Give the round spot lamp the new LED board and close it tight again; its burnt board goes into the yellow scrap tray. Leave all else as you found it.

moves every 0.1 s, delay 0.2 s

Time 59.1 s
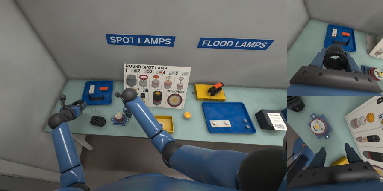C555 R487697355497598519544484588062e532647281 L406686362500564577600500501058e442655246

R564501504514520508500
R564500504514520509500
R565500504513519510500
R565500504513519511500
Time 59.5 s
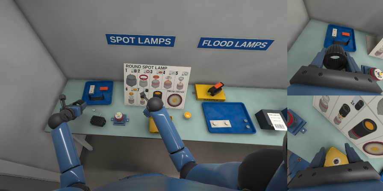C555 R515697356495592540571476566062e548654262 L406686361500564577600500501058e442655245

R564500504513518512500
R564500504513517513500
R564500504513517514500
R563501504513517515500
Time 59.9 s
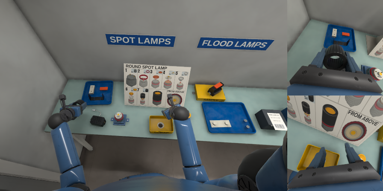C555 R544697358492581558590480539062e554655246 L406686362500564577600500501058e442655246

R559505504513516515500
R546515502509511511500
R530524502505506506500
R514523501502503502500
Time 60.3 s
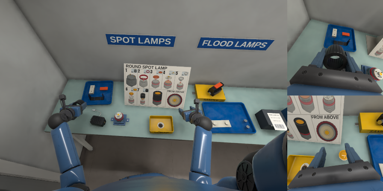C555 R570699360491567574599497514062e550654240 L406686362500564577600500501058e442655246

R504517500
R500509500
hold
hold
